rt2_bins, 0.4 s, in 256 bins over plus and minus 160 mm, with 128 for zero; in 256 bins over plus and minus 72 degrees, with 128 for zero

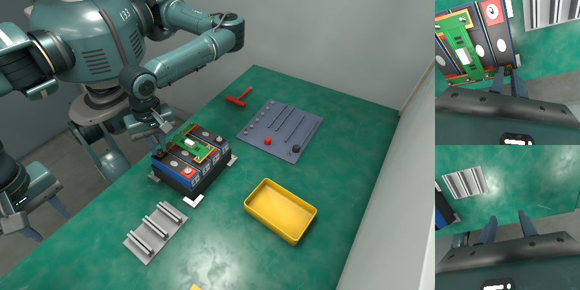R 400 -372 991, 0 0 -100, 8 -100 0, 46. L 358 -88 928, 0 -1 -100, -37 -93 1, 16. Base. Camera 791 -312 1425, -47 49 -73, 76 65 -4

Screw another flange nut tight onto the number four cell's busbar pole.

0 128 128 128 128 128 128 149 128 129 128 129 128 217 218 128 128 128
